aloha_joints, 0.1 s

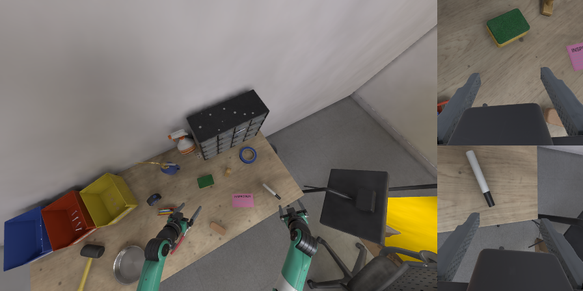R joints 29 -18 104 1 -54 -56, 263 -345 1062, 47 -25 -85, 34 -84 43, 80. L joints 0 -30 107 21 -45 -13, 225 137 1054, 53 -26 -81, -11 -97 24, 80. Torso joints 621. Base. Camera 256 3 1832, 36 2 -93, 6 -100 0
[-0.001, -0.529, 1.860, 0.370, -0.787, -0.228, 1.00, 0.511, -0.311, 1.811, 0.011, -0.942, -0.978, 1.00, 0.621, 0.000, 0.000, 0.000]

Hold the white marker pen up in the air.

[-0.001, -0.529, 1.860, 0.368, -0.787, -0.227, 1.00, 0.514, -0.312, 1.811, 0.016, -0.941, -0.983, 1.00, 0.621, 0.003, -0.016, 0.097]
